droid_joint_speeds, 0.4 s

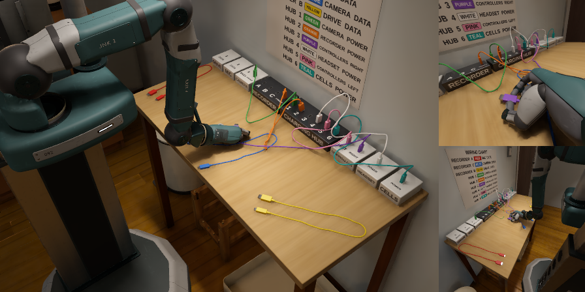R joints -82 76 115 -71 64, 96 514 -1, -46 64 -61, 81 59 1, 5, tips 18 33 106, 18 60 108, 6 44 63. Torso joints 699. Base. Camera 921 -98 897, -61 40 -68, 59 81 -5

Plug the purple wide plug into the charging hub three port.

[0.01, -0.02, 0.02, 0.00, -0.03, 1.00, 0.000, 0.000, 0.000, 0.000, 0.000, 0.000, 0.000, 0.000, 0.000, 0.000, 0.000, 0.000, 0.000]
